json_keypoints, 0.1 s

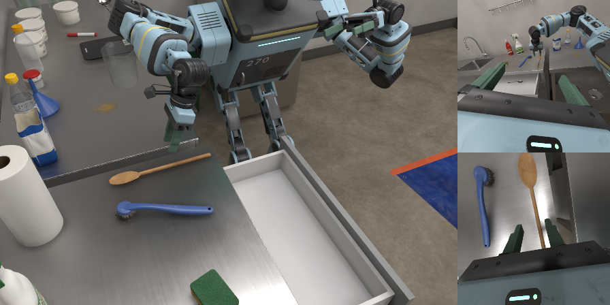R 502 -507 1003, 9 -38 -92, -100 0 -9, 44. L 408 75 1175, 18 -98 -7, -90 -13 -41, 110. Camera 1248 -633 1665, -67 27 -69, 38 93 -1
{"right": {"points": [491.4, -461.6, 1113.0, 533.6, -507.4, 1005.5, 469.7, -507.3, 999.6]}, "left": {"points": [387.1, 192.9, 1183.7, 349.4, 66.4, 1149.0, 466.9, 83.7, 1201.7]}}

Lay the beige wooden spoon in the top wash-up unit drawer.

{"right": {"points": [491.7, -481.5, 1082.9, 534.0, -522.3, 973.5, 470.2, -522.3, 967.6]}, "left": {"points": [387.2, 192.8, 1183.7, 349.4, 66.3, 1149.0, 467.0, 83.6, 1201.7]}}
